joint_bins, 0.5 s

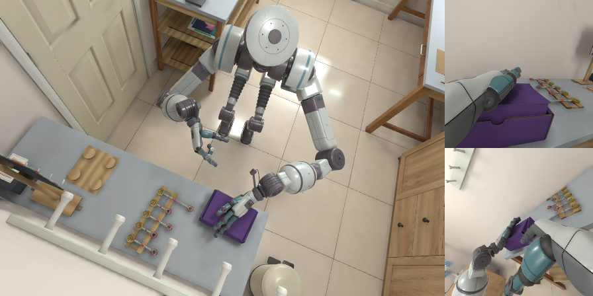R joints 69 32 -8 134 60 -70 90, 676 -64 137, 8 97 -25, 99 -12 -12, 73, tips 22 -7 153, 22 120 155, 9 54 93. L joints 101 40 -52 102 59 -46 59, 893 21 44, 13 -69 -71, -96 7 -25, 35, tips 72 -128 91, 37 -177 120, 6 -190 126. Torso joints 195. Base. Camera 1173 -42 1285, -41 -1 -91, -29 95 12

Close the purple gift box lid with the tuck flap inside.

125 158 154 102 164 134 63 92 128 142 128 128 114 128 128 128 128 111 129 133 133 99 157 128 76 128 128 128 128 128 128 128 128 128 128 128 128 128
